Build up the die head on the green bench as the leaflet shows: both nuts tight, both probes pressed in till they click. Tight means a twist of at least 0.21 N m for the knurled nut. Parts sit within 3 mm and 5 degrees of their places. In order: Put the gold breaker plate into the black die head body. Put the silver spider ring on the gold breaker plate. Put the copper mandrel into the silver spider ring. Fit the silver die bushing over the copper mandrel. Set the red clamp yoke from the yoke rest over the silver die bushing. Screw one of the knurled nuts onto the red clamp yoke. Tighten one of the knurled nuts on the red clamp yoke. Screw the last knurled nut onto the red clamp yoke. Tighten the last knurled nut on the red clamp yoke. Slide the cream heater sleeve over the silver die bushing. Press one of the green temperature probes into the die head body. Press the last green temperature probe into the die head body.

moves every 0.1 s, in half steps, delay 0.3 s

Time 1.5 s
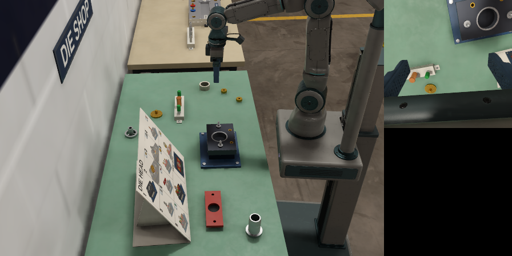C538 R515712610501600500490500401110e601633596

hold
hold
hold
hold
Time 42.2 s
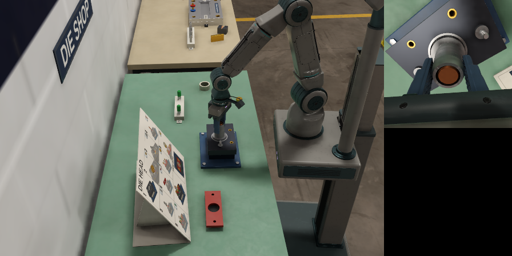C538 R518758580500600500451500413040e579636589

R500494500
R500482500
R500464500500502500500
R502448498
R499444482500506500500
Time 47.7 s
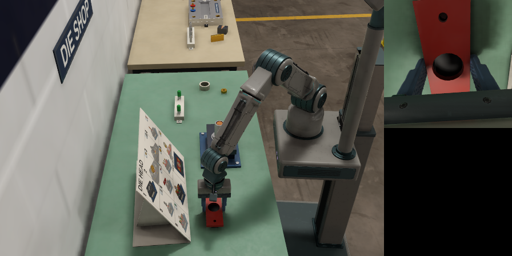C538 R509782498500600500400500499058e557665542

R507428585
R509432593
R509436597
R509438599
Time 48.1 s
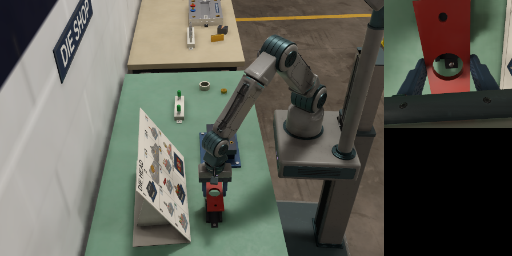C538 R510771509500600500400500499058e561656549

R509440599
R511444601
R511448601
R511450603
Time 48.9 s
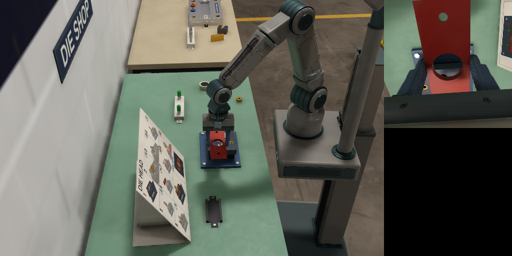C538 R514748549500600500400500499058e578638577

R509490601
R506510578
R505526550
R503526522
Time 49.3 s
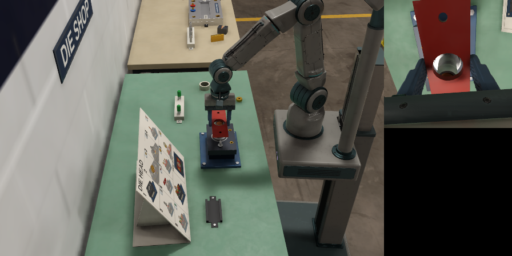C538 R517743573500600499400500499058e588634589

R500514508
R500504502
hold
hold
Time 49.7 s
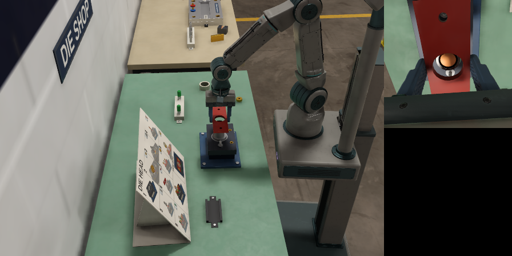C538 R518747580500600500400500499058e587634589

hold
R500504500
R500510498
R502516498
R502516500
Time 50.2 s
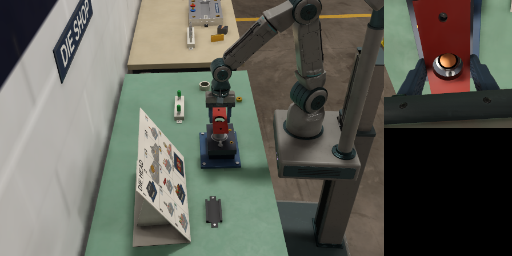C538 R518748580500600500400500499058e586635589

R500520502
R500526500
R500532500
R500530500
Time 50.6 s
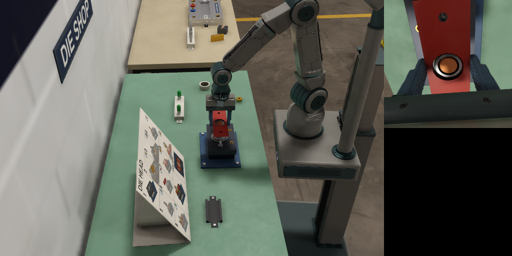C538 R518753580500600500400500499058e583635588

R500526500
R500520500
R502516500
R500512500
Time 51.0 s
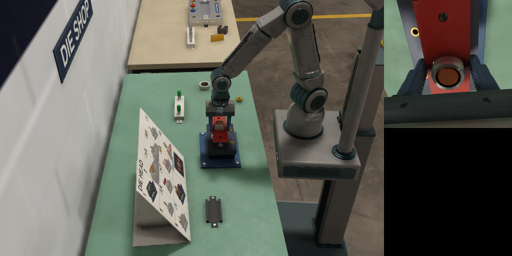C538 R518759580500600500400500499058e579637586

hold
hold
R502496500
hold
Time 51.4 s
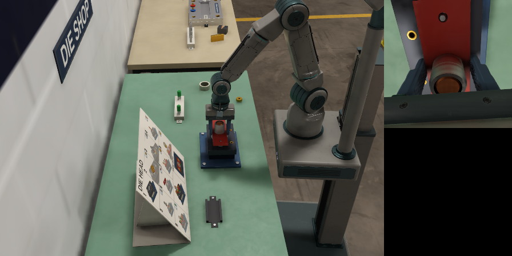C538 R518763580500600500400500499058e576638585

hold
R500502502
R502508502
R502510502
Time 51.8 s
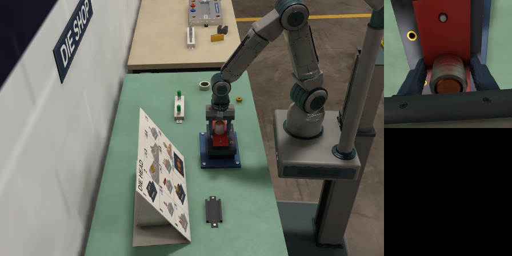C538 R518763580500600500400500499058e576638585

R502508500
R500502500
hold
hold
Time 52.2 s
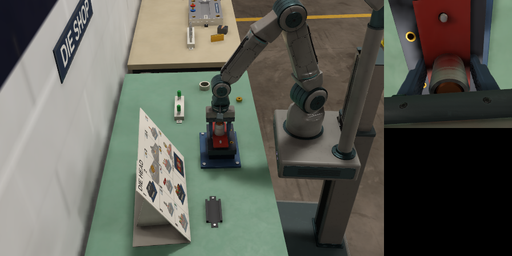C538 R518765580500600500400500499058e574638584

R500502500500500500516
hold
hold
hold
R500494502
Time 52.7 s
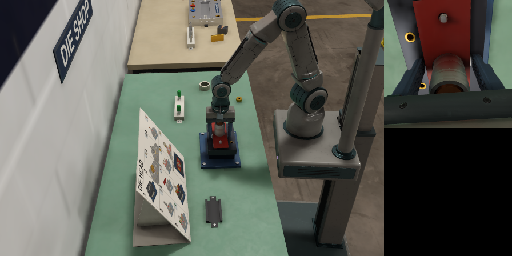C538 R518766580500600500400500499074e573639584

R500482502
R499470510500496500500
R501464524500486500500
R499470552500470500500
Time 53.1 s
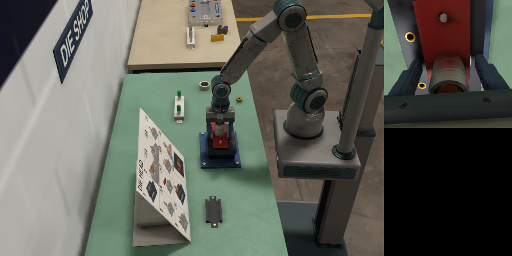C538 R518765580500600500400500499074e574639584

R500478580500456498500
R503488600502444498500
R506496608502436500500
R512504609502428500500
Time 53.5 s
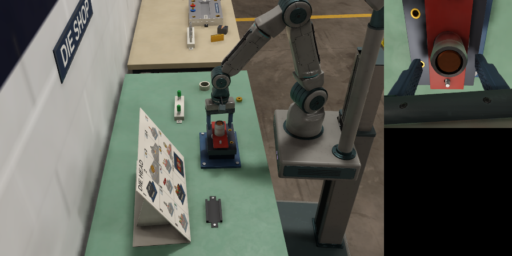C538 R518758590500600500402500480074e579636589

R514508609500422500500
R518512607500420500482
R524514607502418500500
R530516604502416500500
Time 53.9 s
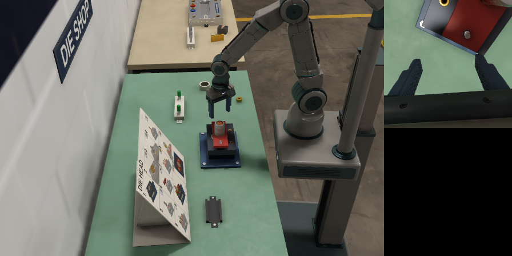C538 R520758609500600500419500441074e579636594

R533518602502416498500
R537520602502416498500
R541522598502418500500
R547526597502420500500
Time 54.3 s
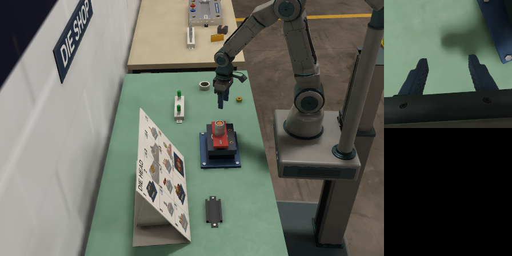C538 R525761631500600499466499406056e577637602

R549528593502424500500
R551534589500430498500
R552536585500438500500
R548540573500450500500
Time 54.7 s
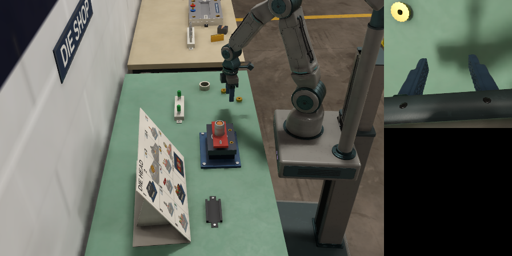C538 R534766651500600500523500403056e575639612

R537538554502464500500
R522532531502476500500
R509522513
R504512504
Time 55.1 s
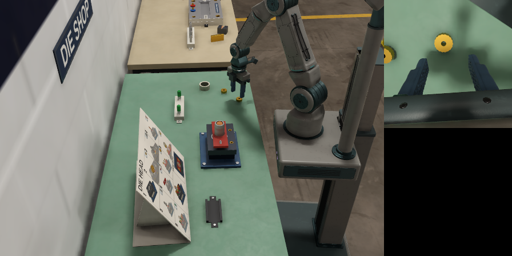C538 R544774667500600499559499420056e575643625

hold
hold
hold
R498506498
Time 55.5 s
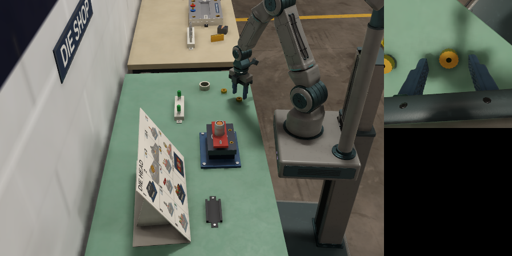C538 R546778670500600500565500424056e574645631

R498514496
R498524496
R498530498
R498526500
R500516500
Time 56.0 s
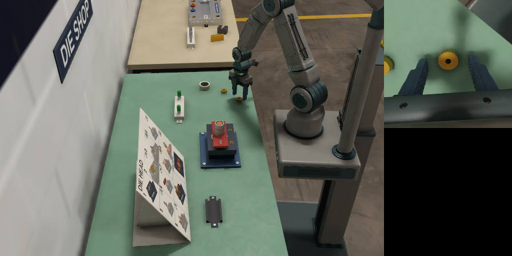C538 R546780670500600500565500424056e573646632

hold
hold
hold
R500500500500500500460
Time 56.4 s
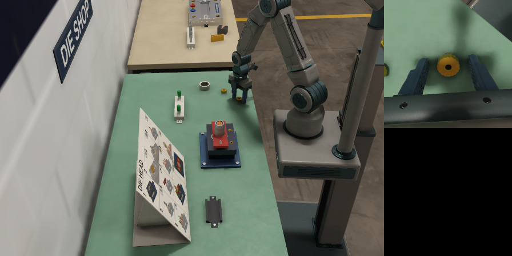C538 R546785670500600500565500424056e571649635

R500500500500500500460
R500500500500500500460
R500500500500500500471
hold
hold
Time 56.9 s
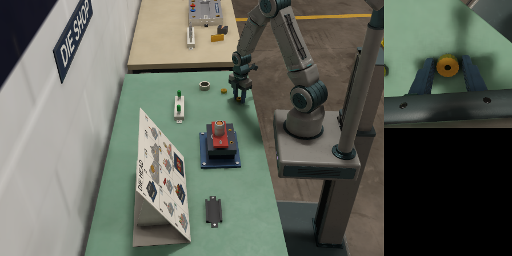C538 R546785670500600500565500424029e571649635

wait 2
R498488498500498500500
R498474494500494500500
R493454474500482500500
R488440453500470500500
R482434429500458498500
R478436417500450498500
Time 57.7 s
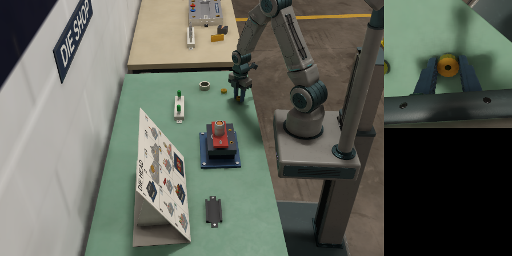C538 R546781669500600500567500426029e573646631

R477442407500442500500
R475446405498438500500
R475450403498436500500
R473454400498434500500
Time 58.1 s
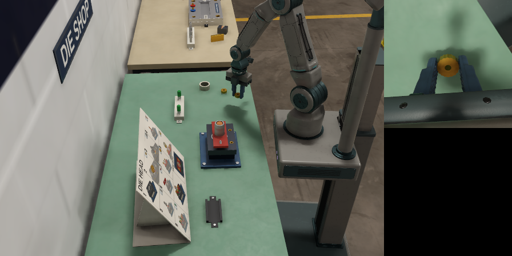C538 R542768654500600501587500451029e582638616

R473456398500430500500
R474460396500428500500
R474462396498428500500
R474464396498428500500
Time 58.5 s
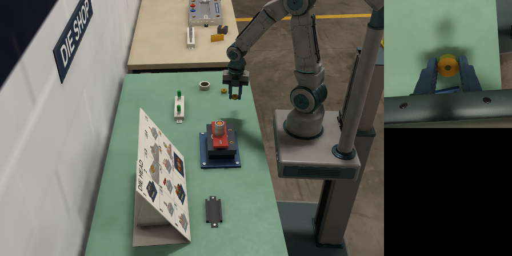C538 R537759636500600500599500489029e588635607

R472466396498428500500
R472468394500430500500
R472472394498432500500
R472476394498434500500
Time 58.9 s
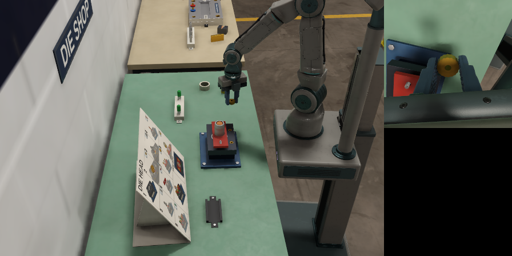C538 R532751615500600501592500540029e595633598

R472480392498438500500
R472486392500440500500
R472496394500446500500
R473508400498454500500
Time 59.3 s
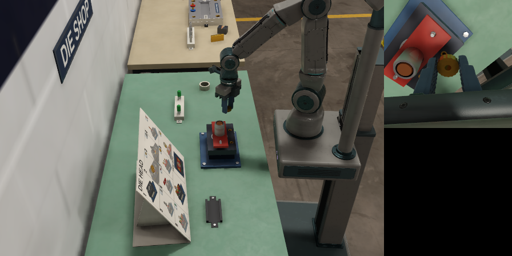C538 R526745593500600500561500579029e596633595

R480524423498464500500
R487534449498474500500
R493530476
R496518492
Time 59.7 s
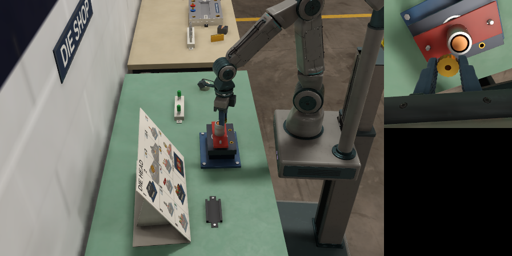C538 R520744572500600501526499597029e588634594

hold
hold
hold
hold
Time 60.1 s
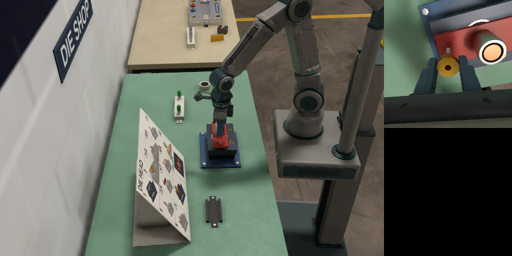C538 R518750565501600500515500599029e580636595

R500512502
R500524502
R500536500
R500540500
R500534500
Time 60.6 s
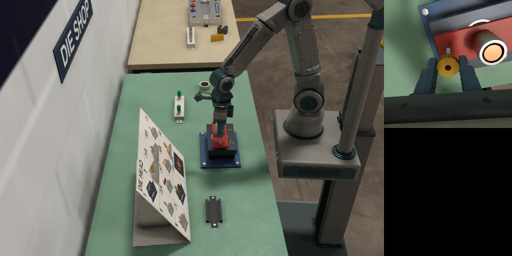C538 R518751565500600500515500599029e579636595

R500524500
R500516500
R500512500
R500508500
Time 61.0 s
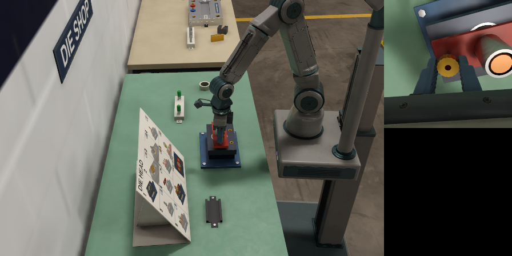C538 R518758565501600500515500599029e573638595

R500504500
hold
hold
R500502500500546500500
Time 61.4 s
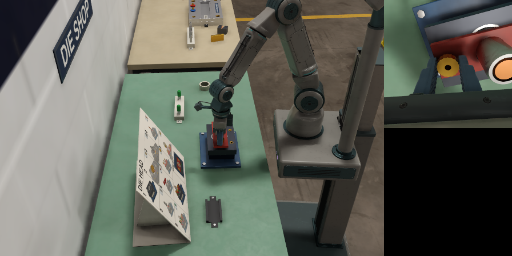C538 R518760565500600500515500599029e571639595

R500500500500596500500
R500500500500620500500
R500500500500620500500
R500500500500620500500
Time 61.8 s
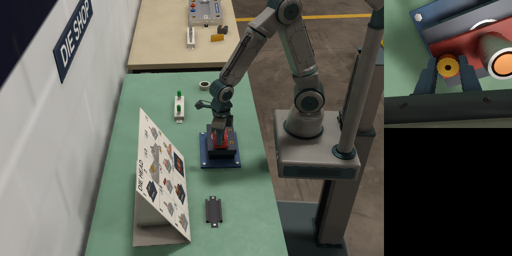C538 R518760565500600500535500594029e571639595

R500500500500622500500
R500500500500622500500
R500500500500622500500
R500500500500620500500
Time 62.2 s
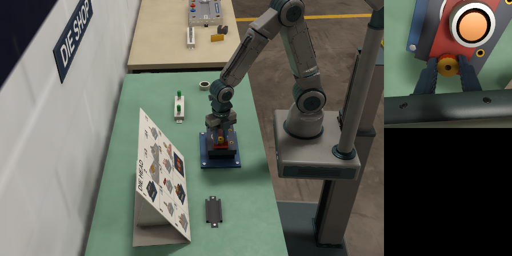C538 R518761565500600500597500523029e573638590

R500500500500620500500
R500500500498622502500
R500500500498622502500
R500500500500620500500
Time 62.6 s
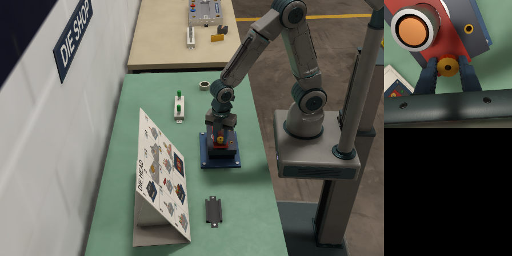C538 R518761565500600500587500450029e574638588

R500500500500620500500
R500500500498622500500
R500500500498622500500
R500500500498620500500
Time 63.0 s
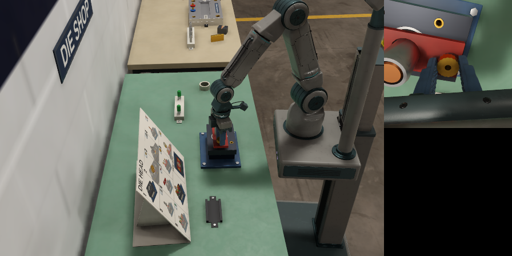C538 R518761565500600500518500402029e575638585

R500500500498620500500
R500500500498620502500
R500500500498622502500
R500500500498622502500
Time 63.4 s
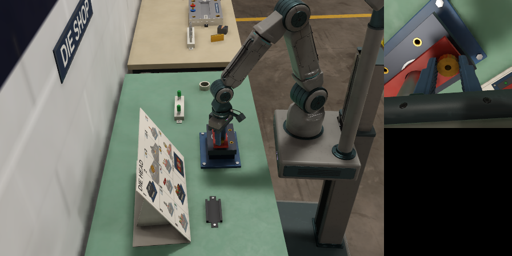C538 R518761565500600500429501430029e576638582

R500500500498620500500
R500500500498620500500
R500500500500616502500
R500500500500588500500
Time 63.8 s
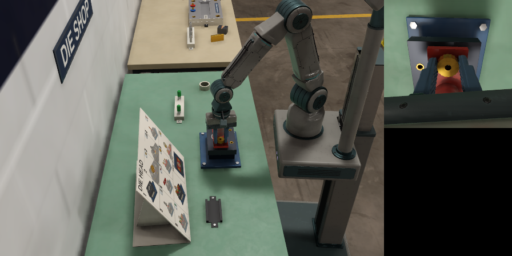C538 R518761565500600500400500498029e577638580

R500500500500556500511
R500500500500528500500
R500500500500502500500
R500500502500454500500
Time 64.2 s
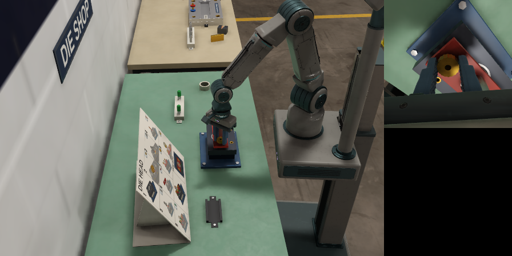C538 R518761565500600500423500564034e577638577

R500500502502408500500
R500500500500382500500
R500500500500378500500
R500500500500380500500
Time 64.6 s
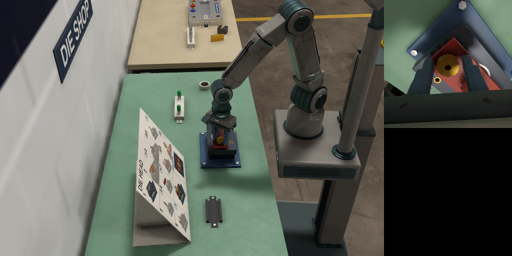C538 R518761565500600500415500553040e577638577

R500500500500380500500
R500500500500378500500
R500500502500378500500
R500500500500380500500
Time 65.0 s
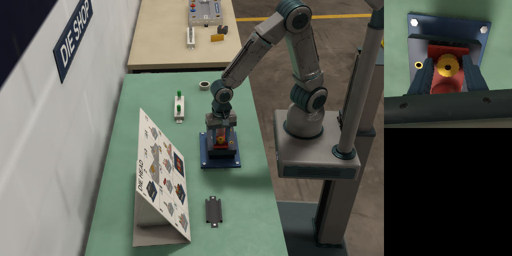C538 R518761565500600500405500470040e576638580

R500500500500380500500
R500500500502378500500
R500500500502378500500
R500500500500380500500
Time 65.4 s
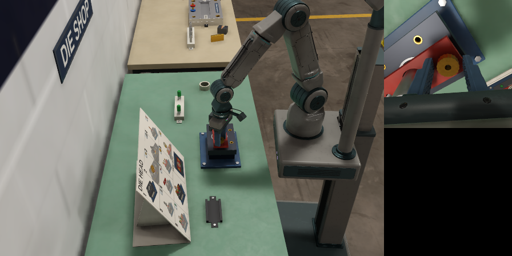C538 R518761565500600500472500404040e575638584

R500500500500380500500
R500500502500380500500
R500500500502380500500
R500500500502380500500
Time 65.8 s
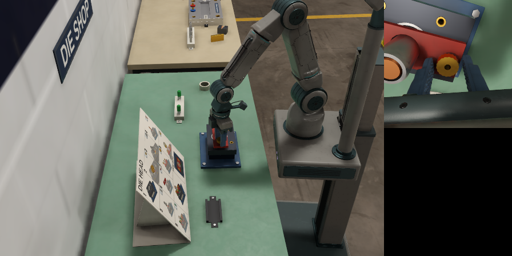C538 R518761565500600500545500411040e574638586

R500498500500378500500
R500498502500378500500
R500500500500380500500
R500502500502380500500
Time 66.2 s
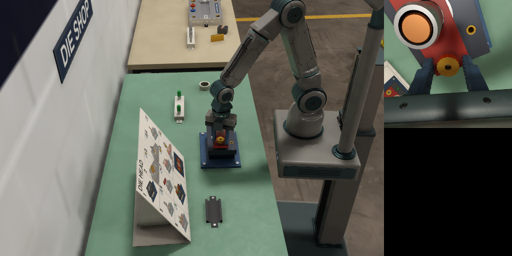C538 R518761565500600500597500477040e573638589

R500500500502380500500e495502510
R500500500500378500500
R500500500500384500500
R500500502500412500500
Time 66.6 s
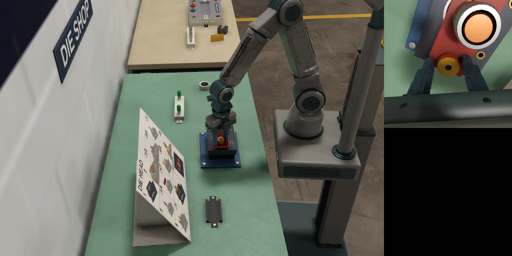C538 R518761565500600500581500559040e572639593

R500500500500444500460
R500500500500474500500
R500500500500492500500
hold
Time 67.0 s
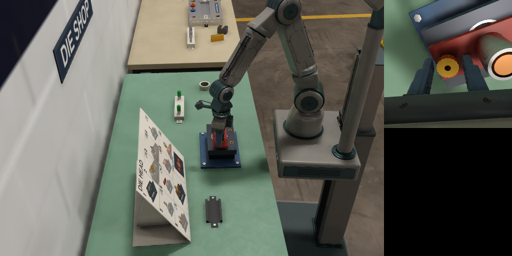C538 R518761565500600500522500598039e571639595

hold
hold
R500500500500548500500
R500500500500596500500
R500500500500620500500
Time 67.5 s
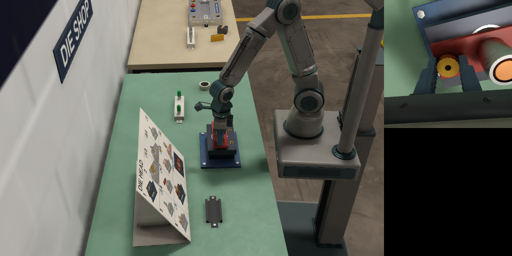C538 R518761565500600500515500599029e571639596

R500500500500620500500
R500500500500620500500
R500500500498622500500
R500500500498622502500
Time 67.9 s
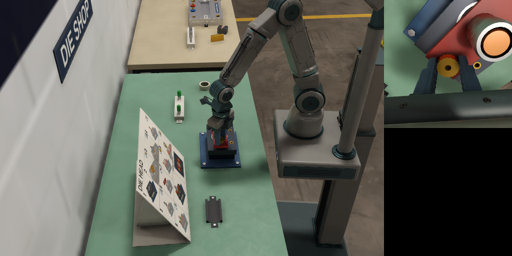C538 R518761565500600500572500570029e572639593

R500500500500620502500
R500500500500620500500
R500500500500622500500
R500500500500622502500
